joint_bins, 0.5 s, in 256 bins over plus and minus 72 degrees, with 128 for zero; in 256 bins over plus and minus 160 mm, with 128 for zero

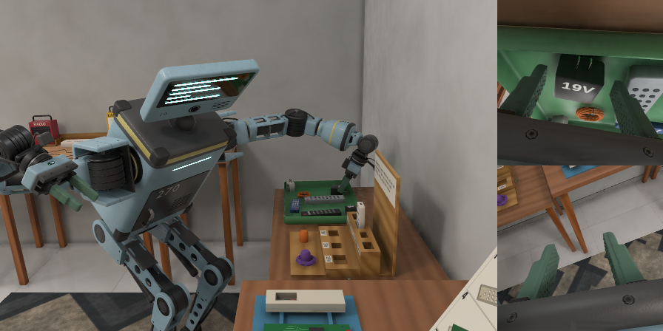R joints 130 131 -57 133 129 -63 -18, 336 -449 319, 73 32 -60, 40 -92 1, 50. L joints 138 73 -116 66 106 -103 -168, 424 605 39, -44 -18 -88, 37 -93 0, 70. Torso joints 190. Base. Camera 1185 -879 643, -62 73 -29, 77 63 -5

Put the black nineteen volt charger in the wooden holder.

128 128 128 128 128 128 128 116 125 130 128 131 128 131 129 163 128 128 128 128
